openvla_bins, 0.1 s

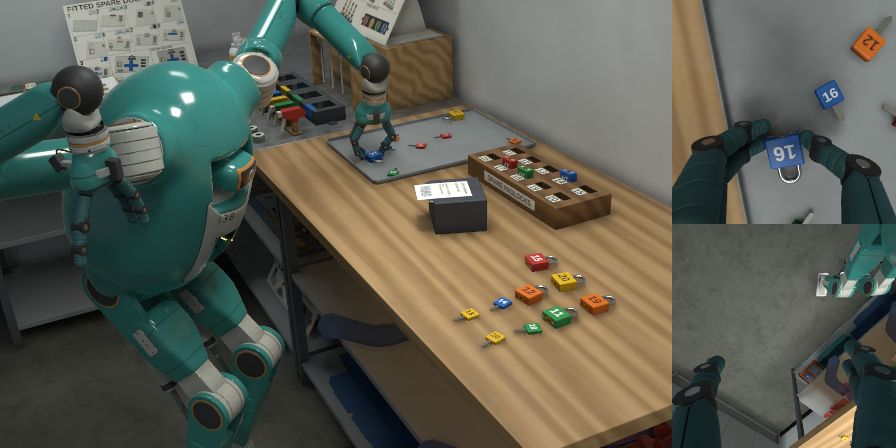R -350 19 1288, 8 89 45, 39 -44 81, 126, tips 0 -75 146, 12 74 147, -12 74 147. L 92 -188 2141, -1 80 60, 98 -10 15, 32, tips 0 25 145, 12 -22 146, -12 -26 147. Base. Camera 818, -8 -89 -45

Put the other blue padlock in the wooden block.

128 128 128 128 128 128 255 128 128 128 128 128 128 128 128 128 128 128 128 128 128 128 32 128 128 128 128 128 128 128 128 128 128 128 128
